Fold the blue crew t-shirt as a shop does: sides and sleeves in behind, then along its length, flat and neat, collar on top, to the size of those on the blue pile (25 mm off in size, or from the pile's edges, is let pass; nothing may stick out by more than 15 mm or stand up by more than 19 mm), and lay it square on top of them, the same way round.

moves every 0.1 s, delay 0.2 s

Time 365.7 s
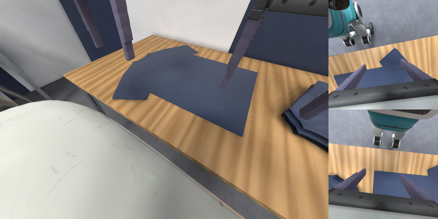C550 R553541292500600500420500560128e596488232 L469537336500600500420500560128e405489302 E536550

hold
E490499
E466496
E433492
E402488
E383486
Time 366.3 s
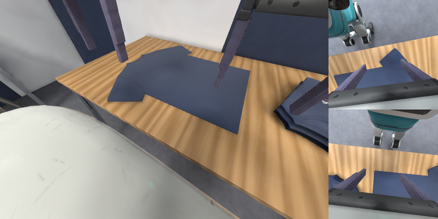C550 R545542297500600500413500550128e595488243 L457537331500600500413500550128e397489289 E529550

E380485
E394487
E423491
hold
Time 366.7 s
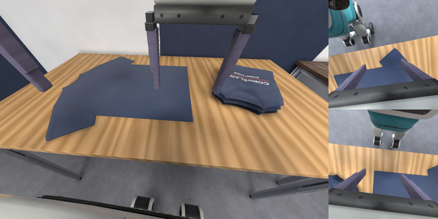C546 R509543308500600500400500502128e579489285 L416538295500600500400500502128e384490230 E501546

hold
hold
hold
hold
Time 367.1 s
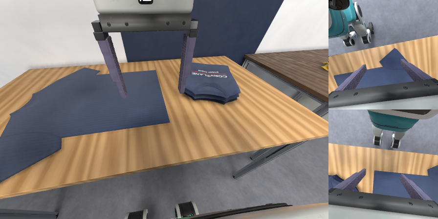C545 R498543308500600500401500487128e571489295 L407539281500600500401500487128e385490212 E492545

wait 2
B500500501
B500500506
B500500514
B500500521
B500500528
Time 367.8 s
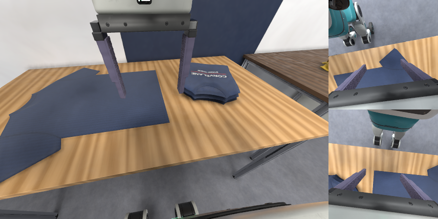C545 R498543308500600500401500487128e570489296 L407539281500600500401500487128e385490210 E492545

B500500535
R499500500 L499500499 B500500542
B500500548
B500500554
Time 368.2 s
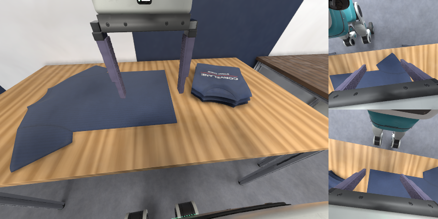C545 R498543308500600500401500487128e569489296 L407539281500600500401500487128e385491209 E492545

B500500560
B500500564
B500500568
B500500572
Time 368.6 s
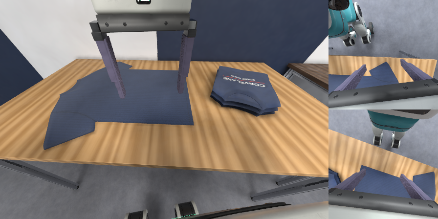C545 R498543308500600500401500487128e568489297 L407539280500600500401500487128e385491208 E492545

L500500499 B500500576
B500500578
B500500580
R499500500 B500500581
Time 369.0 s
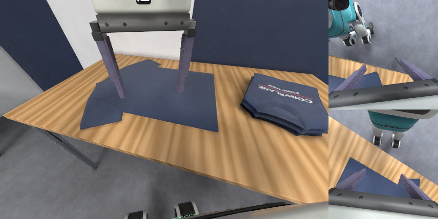C545 R498543308500600500401500487128e568489297 L407539280500600500401500487128e385491207 E492545

B500500582
B500500581
B500500580
B500500579
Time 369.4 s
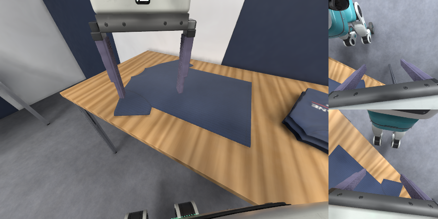C545 R498543308500600500401500487128e568489297 L407539280500600500401500487128e385491207 E492545

B500500577
B500500574
B500500570
R501500500 B500500566
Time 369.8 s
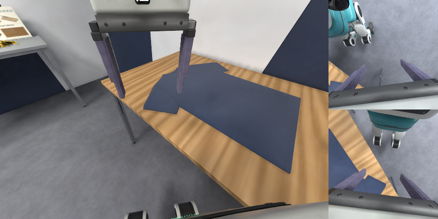C545 R498543308500600500401500487128e568489297 L407539280500600500401500487128e385491207 E492545

B500500562
B500500556
B500500550
L500500501 B500500545
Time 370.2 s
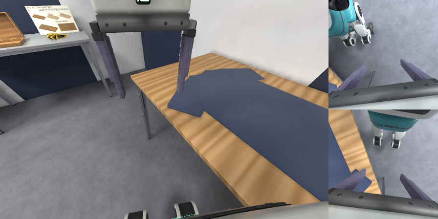C545 R498543308500600500401500487128e569489296 L407539280500600500401500487128e385491208 E492545

B500500538
B500500531
R501500500 L501500500 B500500524
B500500517
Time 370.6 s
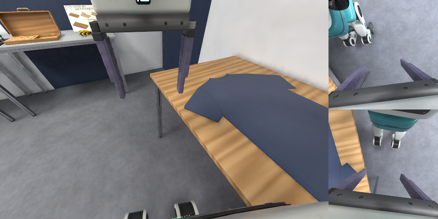C545 R498543308500600500401500487128e570489296 L407539281500600500401500487128e385491210 E492545

L501500501 B500500510
B502500503
B510500500
B523500499
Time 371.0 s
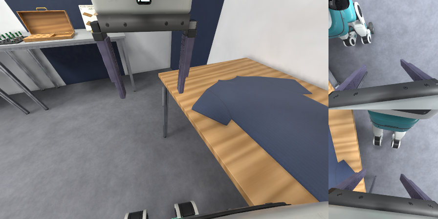C545 R498543308500600500401500487128e571489295 L407539281500600500401500487128e385491212 E492545

B537500500
R500501502 B548500500
B555500501
B559500501
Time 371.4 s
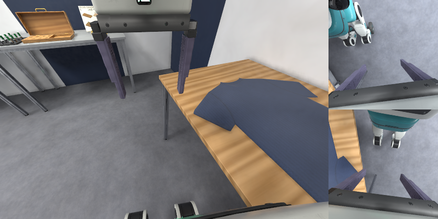C545 R498543308500600500401500487128e570489298 L407539281500600500401500487128e385491215 E492545

B560500500
B558500500
B553500500
B544500500
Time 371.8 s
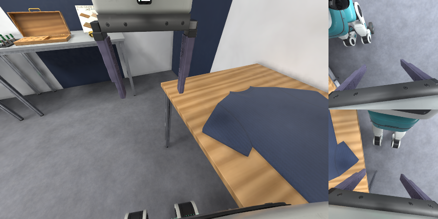C545 R498543308500600500401500487128e570489298 L407539281500600500401500487128e385490214 E492545

B533500500
B520500500
hold
B499500496
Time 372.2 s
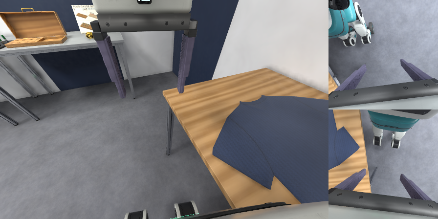C545 R498543308500600500401500487128e571489296 L407539281500600500401500487128e385490212 E492545

B498500489
B500500481
B501500473
B501500466
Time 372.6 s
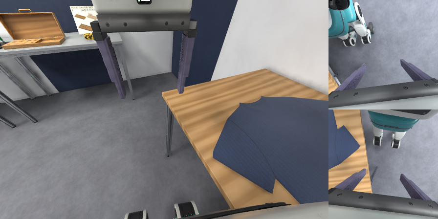C545 R498543308500600500401500487128e572489295 L407539281500600500401500487128e385491213 E492545

R501500500 B500500459
L501500501 B500500453
B500500447
B501500441
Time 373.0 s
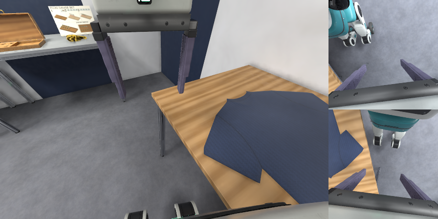C545 R498543308500600500401500487128e573489294 L407539281500600500401500487128e385490214 E492545

B500500436
B500500431
B500500428
R501500500 B500500425
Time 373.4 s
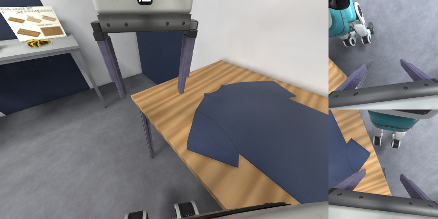C545 R498543308500600500401500487128e573489293 L408539281500600500401500487128e386490215 E492545

L500500501 B500500422
B500500420
B500500419
B500500419
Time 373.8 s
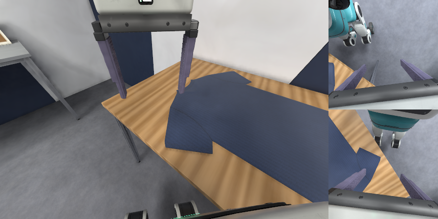C545 R499543308500600500401500487128e574489293 L408539281500600500401500487128e386490216 E492545

B500500419
B500500420
B500500422
B500500425
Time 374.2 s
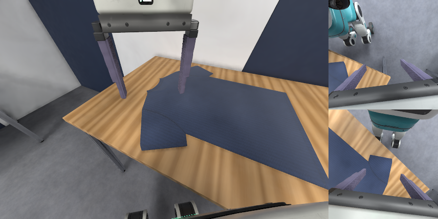C545 R498543308500600500401500487128e574489293 L408539281500600500401500487128e386490216 E492545

B500500428
B500500431
B500500436
B500500441
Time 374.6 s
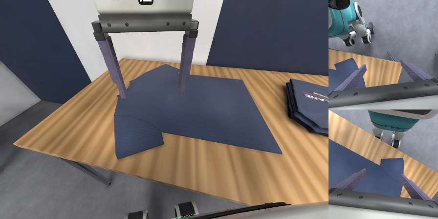C545 R498543308500600500401500487128e573489293 L408539281500600500401500487128e386490215 E492545

L500500499 B500500447
B500500453
R499500500 B500500459
L499500500 B500500466
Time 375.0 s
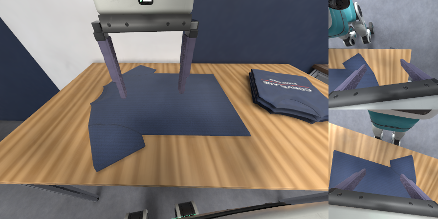C545 R498543308500600500401500487128e573489294 L408539281500600500401500487128e386490214 E492545

B500500473
B500500480
L500500499 B500500488
R499500500 B501500495
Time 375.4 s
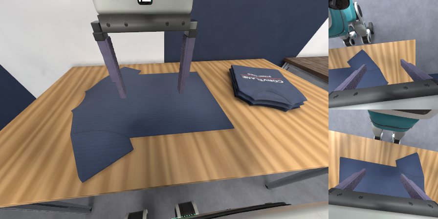C545 R498543308500600500401500487128e571489295 L407539281500600500401500487128e386490212 E492545

B509500500
L499500500 B522500501
B530500500
R500501502 B527500499
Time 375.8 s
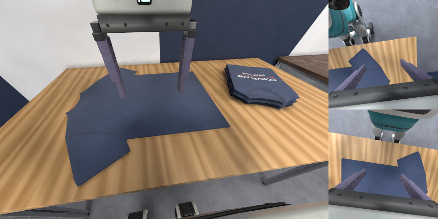C545 R498543308500600500401500487128e571489298 L407539281500600501401500487128e385491214 E492545

B514500500
hold
hold
hold
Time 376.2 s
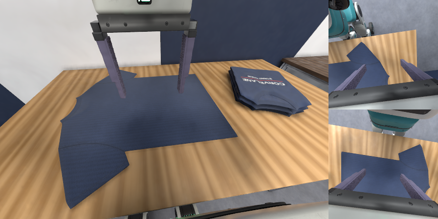C545 R498543308500600500401500487128e571489295 L407539281500600500401500487128e385490211 E492545

hold
hold
hold
R500502500 L500502500
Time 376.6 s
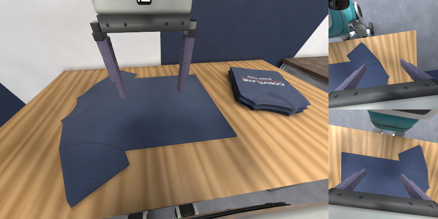C545 R498543308500600500401500487128e571489295 L407539281500600500401500487128e385490211 E492545

R500507500e500507500 L500507500e500507500
R500515500e500515500 L500514500e500515500
R500521500e500520500 L500521500e500520500
R500525500e501522501 L500526500e498523500
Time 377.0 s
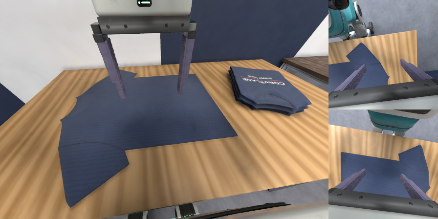C545 R498543308500600500401500487128e571490295 L407539281500600500401500487128e385491211 E492545

R500523500e500522501 L500523500e499522500
R500521500e500521500 L500520501e500520500
R500520500e500520500 L500519500e500520500
R500520500e500520500 L500520500e500520500
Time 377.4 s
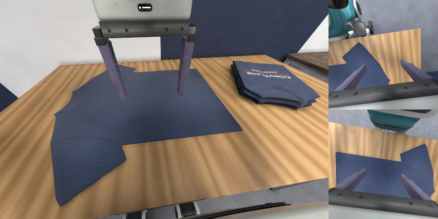C545 R498545308500600500401500487128e571490296 L407540281500600500401500487128e385491211 E492545

R500520500e500520500 L500520500e500520500
R500517500e499519499 L500518500e501519500
R500511500e499516498 L500512500e502515500
R500504500
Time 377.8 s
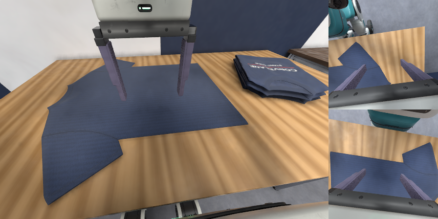C545 R498544308500600500401500487128e571490296 L407540281500600500401500487128e385491211 E492545

hold
hold
hold
hold
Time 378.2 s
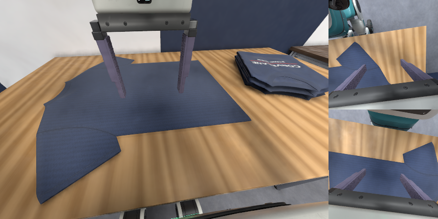C545 R498543308500600500401500487128e571489295 L407539281500600500401500487128e385490211 E492545

R510501501500503500460 L505500498500497500460
R520501501500507500460 L511500496500493500460
R525500502500509500460 L515500495500491500460
R526500502500510500500 L515501495500491500500
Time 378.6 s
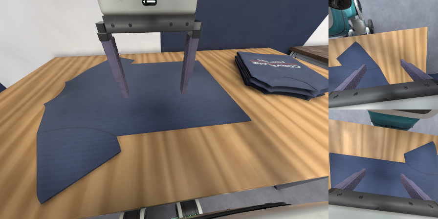C545 R502543308500600500400500492128e575490295 L410539280500600500402500482128e386490211 E492545

R529501502500510500460 L516501494500490500460
R531501502500511500460e527501492 L517501494500489500460
R532501503500512499471e527501490 L518502494500488499460
R533501503499513499500e527503490 L518502494500487499474
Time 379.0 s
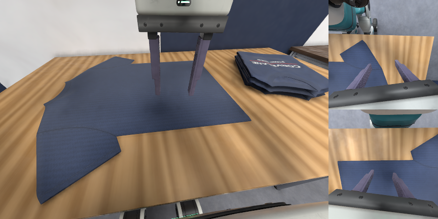C545 R515543309499600500400499508049e587491292 L417539277499600500406499466066e389486209 E492545

R534502502499514500500 L518503494500486500500
R534503502500515500500 L519503493500486500500e507494497
R534503503500515499500 L519504493500486499500e502498500
R533503503500515499500 L519505494500485499500e500500502
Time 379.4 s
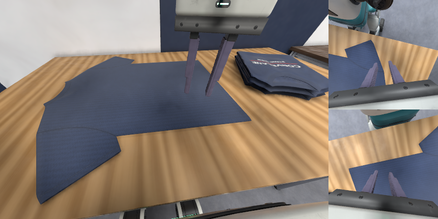C545 R530544310499600500404499529040e600493287 L425540274499600500415499447040e393483207 E492545

R533504503500516500500 L519505494500484500500e500500503
R532504502500517500500 L518506493500483500500e500500503
R531505502500517499500 L517507494500483499500e499499503
R529506503500517499500 L516508494500483499500e499499504
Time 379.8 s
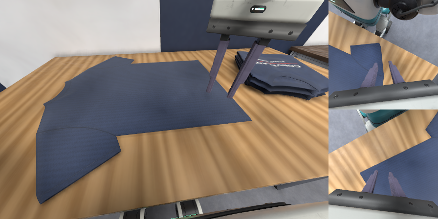C545 R545546311499600500415499552040e612497281 L433542271499600500430500428040e394482208 E492545

R527506503500517500500 L515508495500483500500e500500505
R525506502500517500500 L514508496500483500500e500500505
R522506501500517499500 L512509496500483499500e499500505
R520507501500517499500 L511509496500483499500e498500505
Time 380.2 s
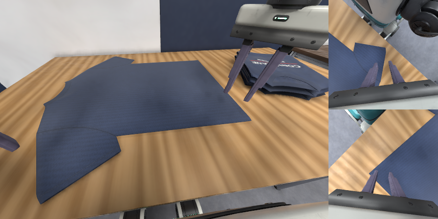C545 R557548312499600500431499573040e620502276 L440546269499600500452500412040e394482210 E492545

R518508502500517500500 L510509496500483499500e498501505
R516508502500517500500 L509510497500484500500e498501506
R512508501500516499500 L507510498500484500500e498501506
R510509501500516499500 L505511498500484499500e500500503
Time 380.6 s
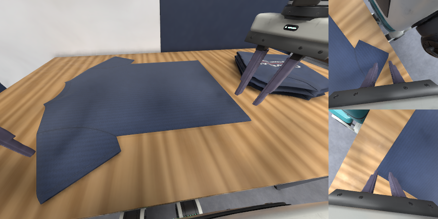C545 R565552313499600500453500588040e625506272 L444550267500600500476500403040e393482212 E492545

R508508500500516500500 L504510498500485499500e499501503
R506508500500515500500 L503510499500486500500e498502505
R504508501500514500500 L502510500500486500500e500500503
R502509501500512500500 L501510499500488500500e502498500
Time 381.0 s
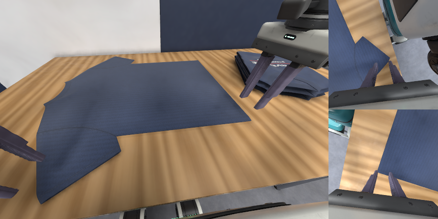C545 R569556313500600500476500597040e627508270 L446555267500600500499500400040e393482214 E492545

R501510500500508500500 L501510499500492500500
R500511499 L500512500
R500513500 L500514500
R500515500 L500514500e494505508
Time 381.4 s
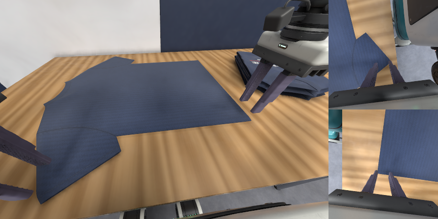C545 R569560313500600500488500599040e628510270 L447560266500600500512500401040e394481215 E492545

R500514500 L500514500e492507510
R500512500 L500512500e493506508
R500507500 L500507500e496504504
R500502500 Le498502501
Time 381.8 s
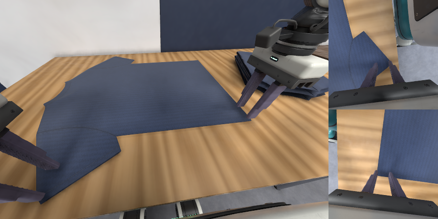C545 R569566313500600500488500599040e629512270 L447566266500600500512500401040e391483218 E492545

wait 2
R500500500 L500500500
R500503500 L500503500
R500506500 L500504500
R500508500 L500504500
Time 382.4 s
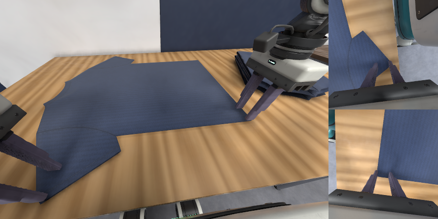C545 R569567313500600500488500599040e630512270 L447567267500600500512500401040e391484219 E492545

R500508500 L500504500
R500506500 L500502500
R500504500
L500501500
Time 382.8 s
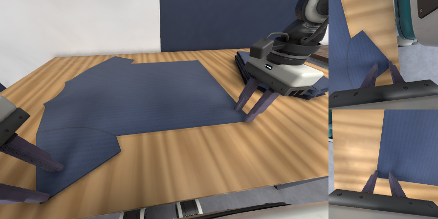C545 R569569313500600500488500599040e630513270 L447568267500600500512500401040e391484219 E492545

L500502500
L500502500
L500502500
L500503500
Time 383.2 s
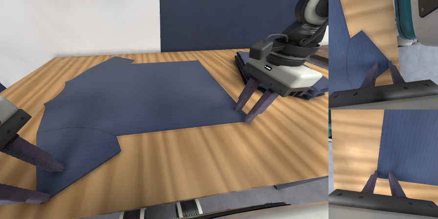C545 R569570313500600501488499599040e630514270 L447569267500600500512500401040e391484220 E492545

R500503500
L500502500
L500503501
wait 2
R500503500499500500497 L500502500500500500497
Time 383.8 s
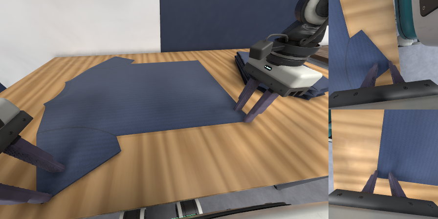C545 R569570313500600501488499599040e630514270 L447570267500600500512500401040e391484220 E492545

hold
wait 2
R500504499499500500497 L500502500500500500497
hold
R500503499499500500497 L500502500500500500497
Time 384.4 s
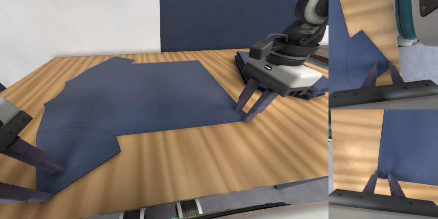C545 R569570314500600501488499599035e630513270 L447569267500600500512500401035e391484220 E492545

hold
R500503499499500500497 L500503500500500500497
hold
R500504498499500500497 L500502500500500500497
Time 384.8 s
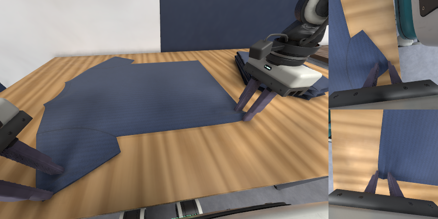C545 R569570314500600501488499599030e630513270 L447569267500600500512500401030e391484220 E492545

hold
R501503499499500500497 L500502500500500500497
hold
R500503499499500500497 L500503500499500500497
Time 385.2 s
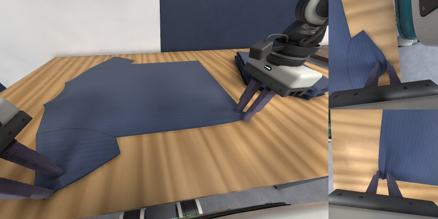C545 R569570313500600501488499599024e630514270 L447569267500600500512500401025e391484219 E492545

hold
R500504499499500500497 L500502500500500501497
hold
R501503499499500500497 L500502500500500500497
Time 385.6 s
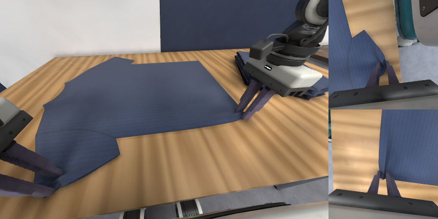C545 R569570313500600501488499599019e630514270 L447569267500600500512500401019e391484220 E492545

hold
R501503499499500500497 L500502500500500500497
hold
R500504499499500500497 L500503500500500500497
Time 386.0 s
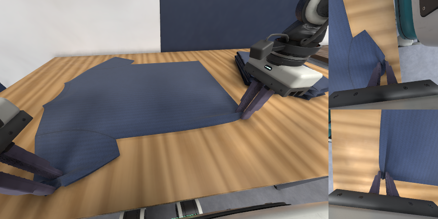C545 R569569313500600501488499599014e630514270 L447569267500600500512500401014e391484220 E492545

hold
R500503499499500500497 L500502500499500500497
hold
R501503499499500500497 L500502500500500500497
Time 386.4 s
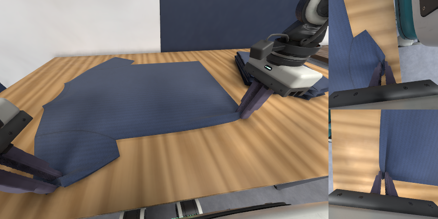C545 R569570313500600501488499599009e630514270 L447569267500600500512500401009e391484220 E492545

hold
hold
hold
R500504499
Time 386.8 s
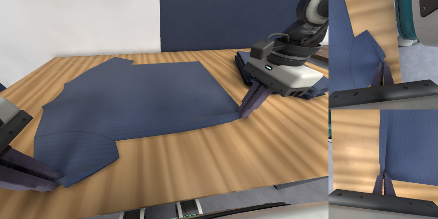C545 R569569313499600501488499599005e630514270 L447569267500600500512500401005e391484220 E492545

R500504499499500499507 L500503500500500500507
R501503499
L500502500
hold
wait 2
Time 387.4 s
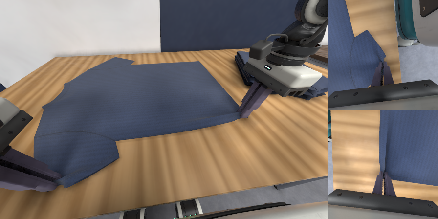C545 R569569313500600501488499599005e630514270 L447569267501600500512500401005e391484220 E492545

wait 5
R500501499 L500497500501500500500
R500499499 L499491501502500500500
R500497500 L499487502502500500500
R500496501 L500485503503500499500
R500496502 L500484505504500499500
